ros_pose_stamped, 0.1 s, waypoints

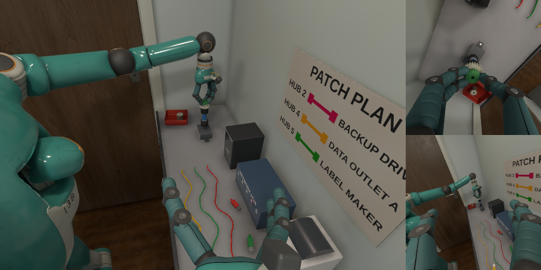R 403 -260 1166, 32 94 -7, 91 -33 -25, 126, tips 0 -75 146, 12 74 147, -12 74 147. L 618 356 940, 0 3 -100, -94 -35 -1, 15, tips 0 17 145, 12 -15 147, -12 -15 146. Base. Camera 309 -419 1411, 29 73 -62, 93 -36 0
right_pose: {position: {x: 0.4035, y: -0.2598, z: 1.1657}, orientation: {x: -0.644, y: -0.349, z: -0.501, w: 0.462}}
right_gripper: {position: 0.1261}
right_thumb: {thumb_x: 0.0000, thumb_y: -0.0749, thumb_z: 0.1456}
right_index: {index_x: 0.0115, index_y: 0.0736, index_z: 0.1467}
right_middle: {middle_x: -0.0115, middle_y: 0.0736, middle_z: 0.1467}
left_pose: {position: {x: 0.6181, y: 0.3555, z: 0.9403}, orientation: {x: -0.822, y: 0.569, z: 0.008, w: 0.010}}
left_gripper: {position: 0.0154}
left_thumb: {thumb_x: 0.0000, thumb_y: 0.0172, thumb_z: 0.1452}
left_index: {index_x: 0.0115, index_y: -0.0154, index_z: 0.1466}
left_middle: {middle_x: -0.0115, middle_y: -0.0153, middle_z: 0.1463}
base: {forward: 0.0000, left: 0.0000, turn_left: 0.000}

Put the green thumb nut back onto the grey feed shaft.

right_pose: {position: {x: 0.4038, y: -0.2596, z: 1.1657}, orientation: {x: -0.644, y: -0.347, z: -0.500, w: 0.464}}
left_pose: {position: {x: 0.6185, y: 0.3557, z: 0.9375}, orientation: {x: -0.511, y: 0.860, z: 0.009, w: 0.005}}
left_gripper: {position: 0.0006}
left_thumb: {thumb_x: 0.0000, thumb_y: -0.0036, thumb_z: 0.1361}
left_index: {index_x: 0.0115, index_y: 0.0023, index_z: 0.1398}
left_middle: {middle_x: -0.0115, middle_y: 0.0004, middle_z: 0.1403}
base: {forward: 0.0000, left: 0.0003, turn_left: 0.000}
